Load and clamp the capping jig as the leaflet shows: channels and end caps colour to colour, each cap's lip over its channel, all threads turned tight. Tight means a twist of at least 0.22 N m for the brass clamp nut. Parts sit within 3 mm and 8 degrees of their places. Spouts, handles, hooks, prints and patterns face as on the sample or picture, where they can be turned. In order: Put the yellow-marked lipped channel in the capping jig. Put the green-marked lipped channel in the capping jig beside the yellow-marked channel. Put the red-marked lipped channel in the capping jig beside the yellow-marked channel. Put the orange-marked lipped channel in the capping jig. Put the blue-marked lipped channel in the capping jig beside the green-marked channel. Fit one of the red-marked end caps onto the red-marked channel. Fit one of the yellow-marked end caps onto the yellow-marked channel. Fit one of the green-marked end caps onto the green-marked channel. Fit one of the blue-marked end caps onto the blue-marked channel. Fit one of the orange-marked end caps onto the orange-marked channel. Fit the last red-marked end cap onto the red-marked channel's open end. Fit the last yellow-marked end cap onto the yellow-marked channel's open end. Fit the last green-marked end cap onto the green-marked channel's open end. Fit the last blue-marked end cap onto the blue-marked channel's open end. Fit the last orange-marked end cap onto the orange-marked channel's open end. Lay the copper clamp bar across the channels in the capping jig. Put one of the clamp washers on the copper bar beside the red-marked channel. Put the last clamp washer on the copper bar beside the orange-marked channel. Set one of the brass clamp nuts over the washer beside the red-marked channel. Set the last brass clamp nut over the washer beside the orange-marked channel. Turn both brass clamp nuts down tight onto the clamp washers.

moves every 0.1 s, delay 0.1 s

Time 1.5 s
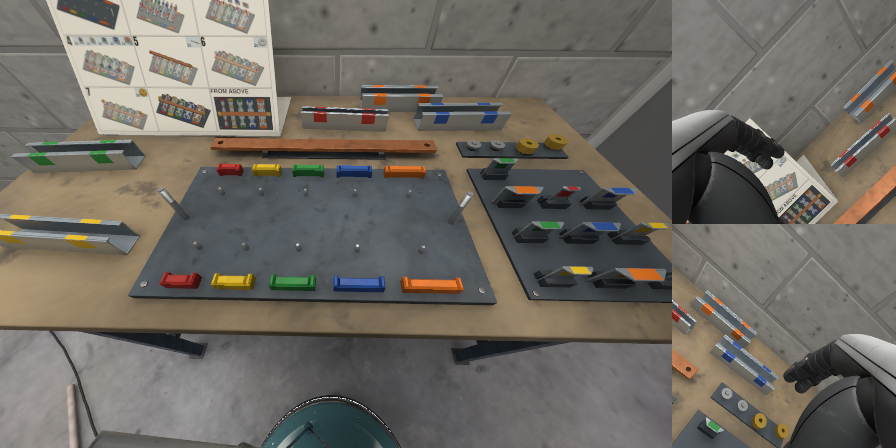C555 R571493305500600500508500600096t515488623i521606624m504606625e614493248 L476485324500600500492500400096t515512623i521394624m504394625e421481277 E505554

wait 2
R500501500 L500501500
Re501498498 Le498498500
Re502497497 Le497496500
R500500500e503495497 L500500500e496495499
Re503495496 L500501501e495495499
Re503494495 Le495494499
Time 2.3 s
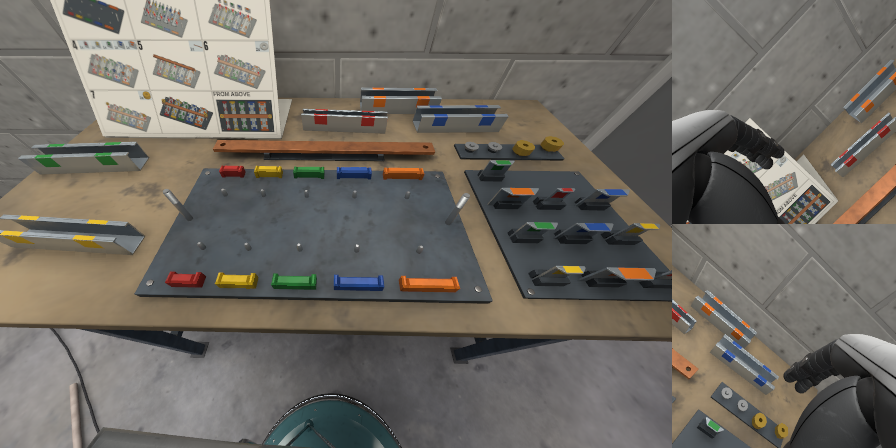C555 R571496306500600500508500600096t515488623i521606624m504606625e614494249 L477487325500600500492500400096t515512623i521394624m504394625e420482278 E505554

R500501501e504493495 Le495493499
R500501500e504492494 Le494492498
Re505491493 Le493491497
Re505490493 Le493490497
Re504489492 L500501501e493489497
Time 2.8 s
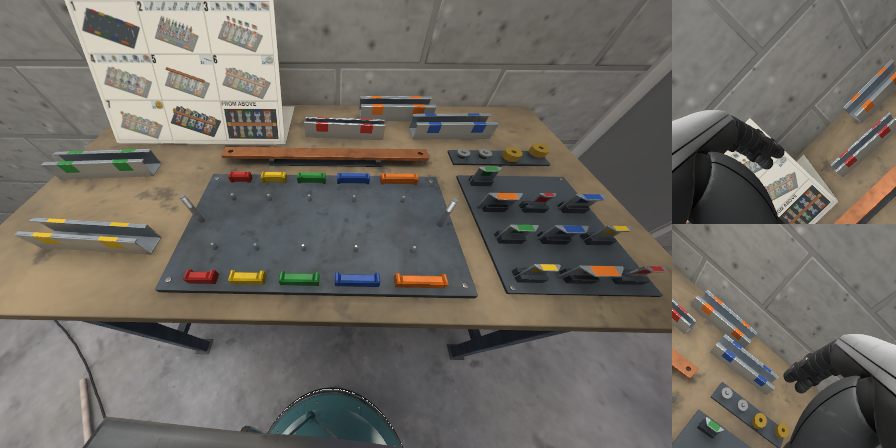C555 R571504311500600500508500600096t515488623i521606624m504606625e617498250 L477495330500600500492500400096t515512623i521394624m504394625e417486282 E505554

Re504488492 Le493489497
Re504488492 Le493488497
Re504487491 Le493487496
Re504487491 Le494488496
Re503487492 L500501500e495489497
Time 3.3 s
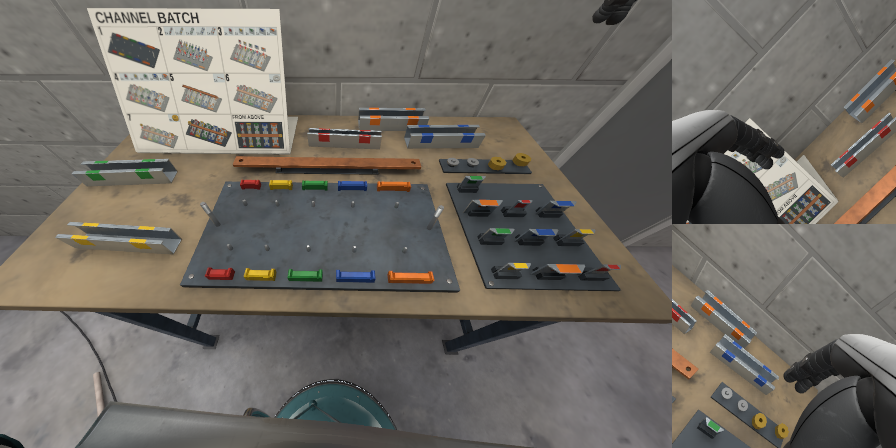C555 R572515317500600500508500600096t515488623i521606624m504606625e619503252 L477507336500600500492500400096t515512623i521394624m504394625e415491286 E505554

Re503488493 Le495489497
Re503488493 Le495488497
Re503486493 Le496487496
Re502486493 Le496487496
Re502487493 Le496488497
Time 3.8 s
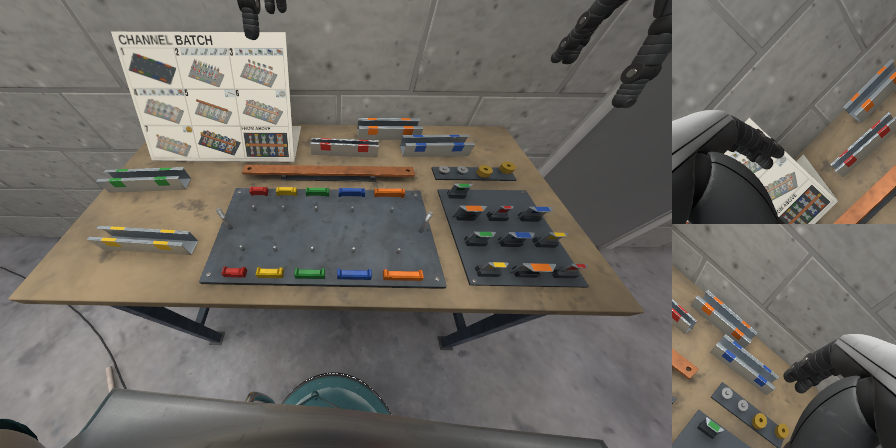C555 R572527323500600500508500600096t515488623i521606624m504606625e621507254 L478518342500600500492500400096t515512623i521394624m504394625e412496290 E505554

Re502486494 L500500500e496488497
Re502485493 Le497486496
Re502486494 Le497487496
Re501486494 L500500500e497488497
R500499500e501486495 Le498488497
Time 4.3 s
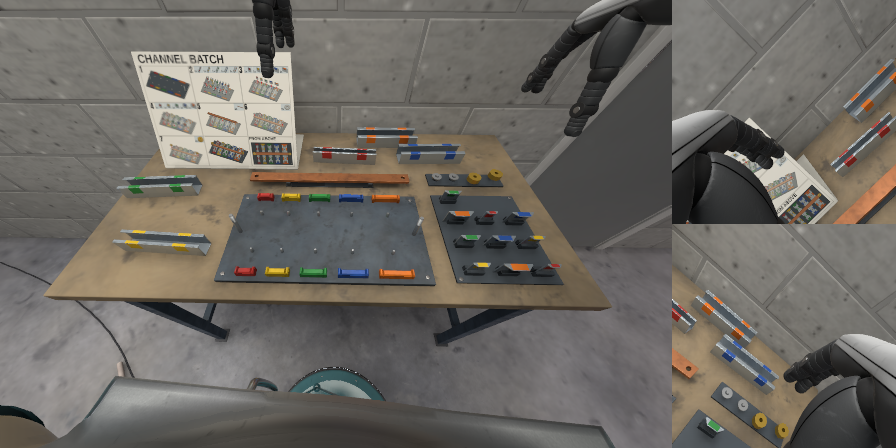C555 R573538328500600500508500600096t515488623i521606624m504606625e623511256 L478529347500600500492500400096t515512623i521394624m504394625e411500293 E505554

Re501486495 L500499500e498488497
Re501486495 Le498488497
Re501486496 Le498488497
Re501486496 Le498487497
Re500488497 Le499489498
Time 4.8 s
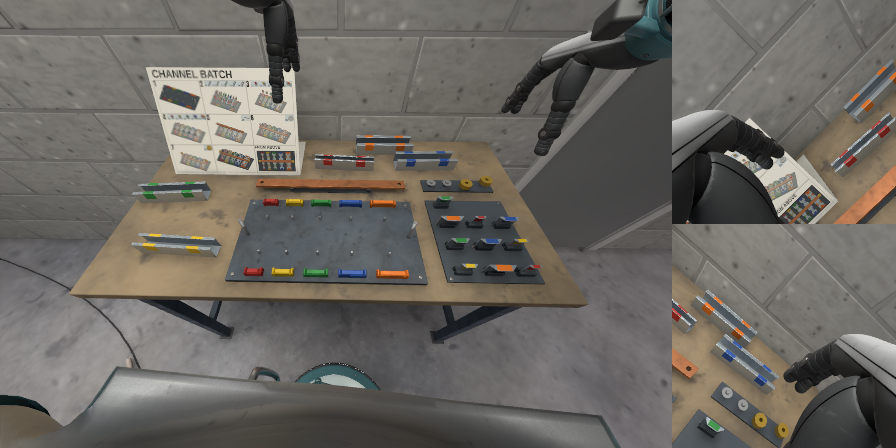C555 R573548333500600500508500600096t515488623i521606624m504606625e623515258 L479540351500600500492500400096t515512623i521394624m504394625e411505296 E505554

Re500491497 Le499492498
R500500500e500494498 L500500500e499495499
Re500495498 Le499495499
Re500495499 Le500496499
R500499499 L500499499
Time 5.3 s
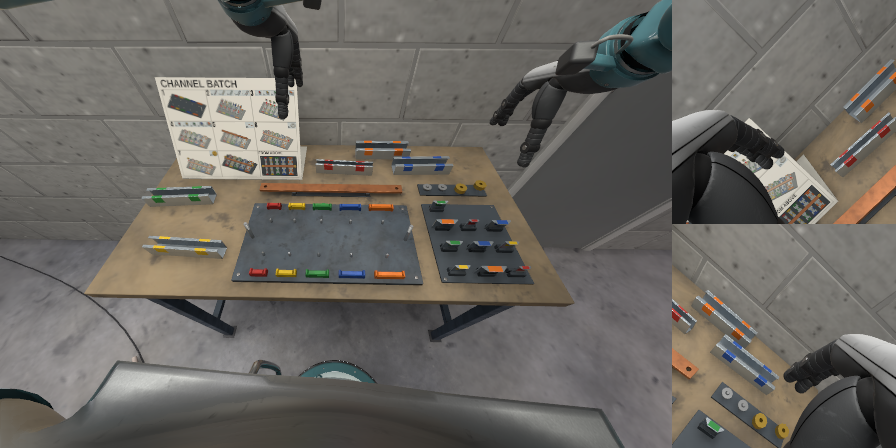C555 R573555335500600500508500600096t515488623i521606624m504606625e624517259 L479546354500600500492500400096t515512623i521394624m504394625e410507298 E505554

Re500498499 L500499500e500498500
hold
hold
hold
hold
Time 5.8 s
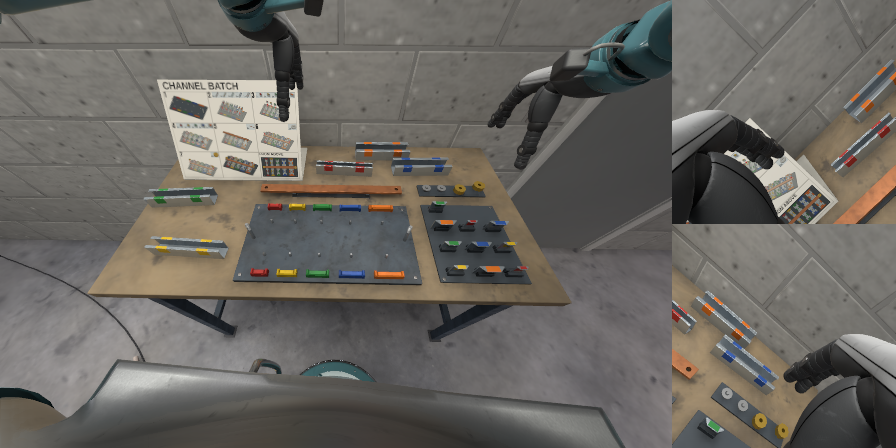C555 R573556335500600500508500600096t515488623i521606624m504606625e624517260 L479548354500600500492500400096t515512623i521394624m504394625e410508299 E505554

hold
R499500500
R498501500500498500500
R495502500500497500500
R492504500500496500500e500507504
R489505500500494500500e498510508
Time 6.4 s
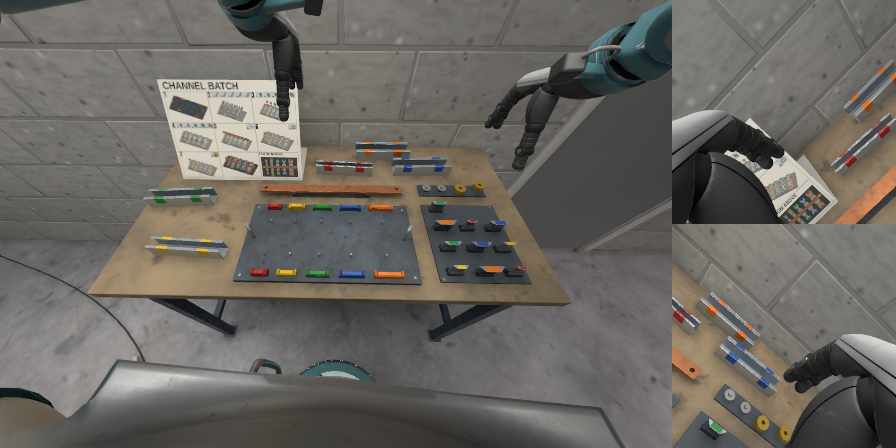C555 R572557335500600500505500600096t515488623i521606624m504606625e624517260 L479547354500600500492500400096t515512623i521394624m504394625e410508298 E505554

R486506500499493500500e498511509
R484507499500492500500e498513509
R483509498500491500500e499515509
R482509498500490501500e498518508
R481508498500489502500e498518508
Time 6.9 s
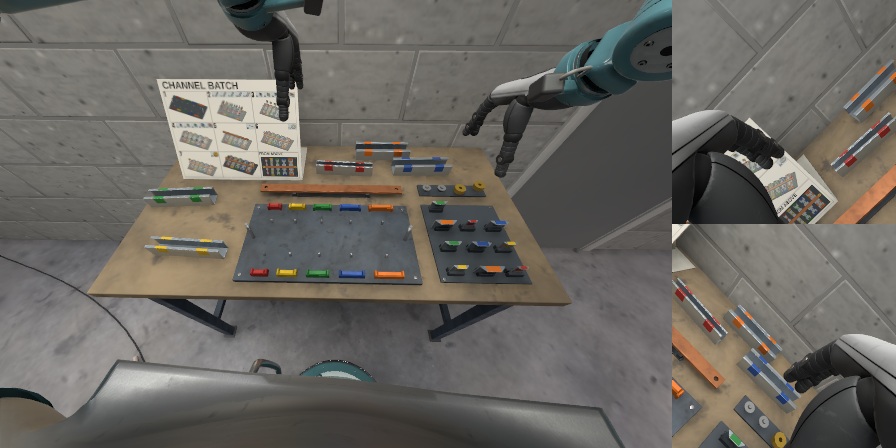C555 R564560335500600500491500600096t515488623i521606624m504606625e623523264 L479547354500600500492500400096t515512623i521394624m504394625e410508298 E505554

R480510497500489502500e497522509
R480510497501488503500e497526508
R481511497501488504500e497528506
R483510496502489504500e497530504
R484509495502490504500e496532503
